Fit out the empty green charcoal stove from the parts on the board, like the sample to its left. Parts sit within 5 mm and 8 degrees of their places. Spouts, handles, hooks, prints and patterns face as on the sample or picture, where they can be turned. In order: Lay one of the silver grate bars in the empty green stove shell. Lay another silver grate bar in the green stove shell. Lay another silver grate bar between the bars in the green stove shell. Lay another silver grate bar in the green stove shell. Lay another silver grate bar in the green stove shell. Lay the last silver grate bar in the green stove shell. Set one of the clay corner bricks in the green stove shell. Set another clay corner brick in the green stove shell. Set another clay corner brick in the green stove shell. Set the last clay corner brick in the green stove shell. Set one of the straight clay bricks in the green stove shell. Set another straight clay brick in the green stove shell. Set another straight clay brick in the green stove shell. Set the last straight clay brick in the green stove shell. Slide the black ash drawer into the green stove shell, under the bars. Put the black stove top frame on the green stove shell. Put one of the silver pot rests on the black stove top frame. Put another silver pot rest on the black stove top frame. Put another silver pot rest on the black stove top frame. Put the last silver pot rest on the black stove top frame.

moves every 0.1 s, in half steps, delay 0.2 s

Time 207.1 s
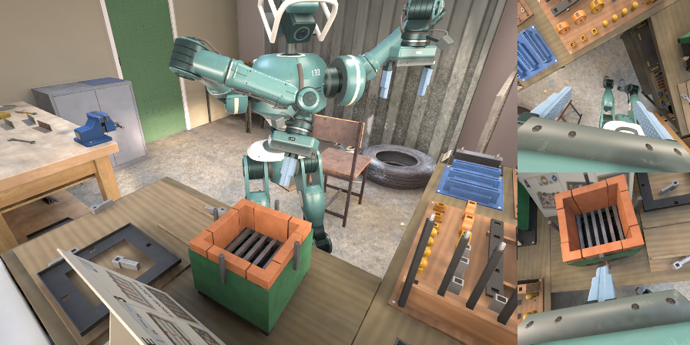C528 R511589397472586458417501555000e456518428 L599547448500600500402500481110e639495513

hold
hold
hold
hold
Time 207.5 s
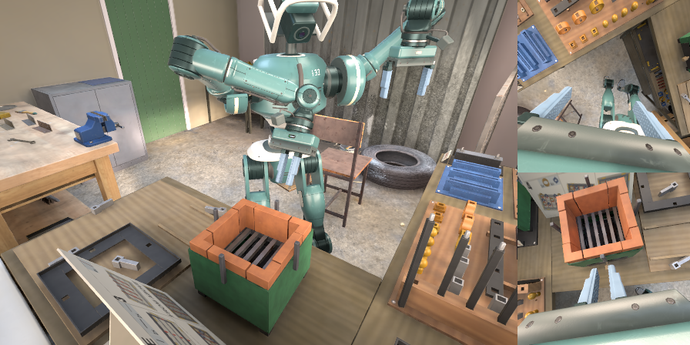C528 R511588397473586458417501555018e455517428 L600547448500600500402500481110e639495513

B501500497
B501500490
B501500480
B502499469
B503498459
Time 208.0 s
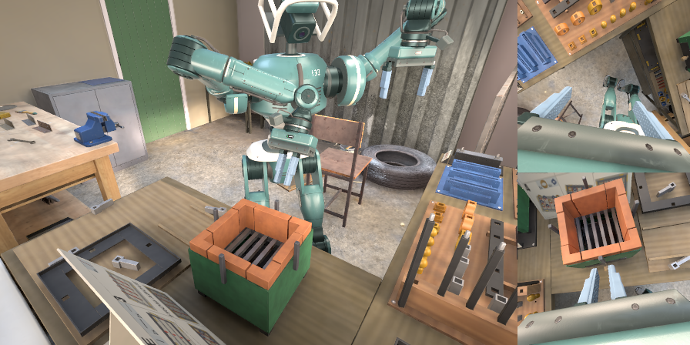C528 R509588397472586458418501557018e454517429 L598547447500600500401500483110e639495511

B504498449
B504498441
B504498433
B505498428
